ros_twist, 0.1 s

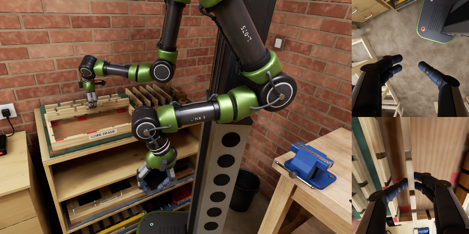R 489 -327 957, -3 5 -100, -51 86 6, 5, tips 0 -10 144, 12 12 146, -12 12 146. L 134 228 970, 20 3 -98, -97 -15 -21, 32, tips 0 25 145, 12 -24 146, -12 -24 146. Base. Camera 111 739 1513, -6 -87 -49, -100 3 7

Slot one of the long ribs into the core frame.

right_twist: {linear: {x: 0.001, y: -0.005, z: -0.033}, angular: {x: 0.00, y: 0.00, z: 0.00}}
right_gripper: {position: 0.000}
right_thumb: {thumb_x: 0.000, thumb_y: 0.000, thumb_z: 0.000}
right_index: {index_x: 0.000, index_y: 0.000, index_z: 0.000}
right_middle: {middle_x: 0.000, middle_y: 0.000, middle_z: 0.000}
left_twist: {linear: {x: 0.000, y: 0.000, z: 0.000}, angular: {x: 0.00, y: 0.00, z: 0.00}}
left_gripper: {position: 0.032}
left_thumb: {thumb_x: 0.000, thumb_y: 0.000, thumb_z: 0.000}
left_index: {index_x: 0.000, index_y: 0.000, index_z: 0.000}
left_middle: {middle_x: 0.000, middle_y: 0.000, middle_z: 0.000}
cmd_vel: {linear: {x: 0.000, y: 0.000}, angular: {z: 0.00}}
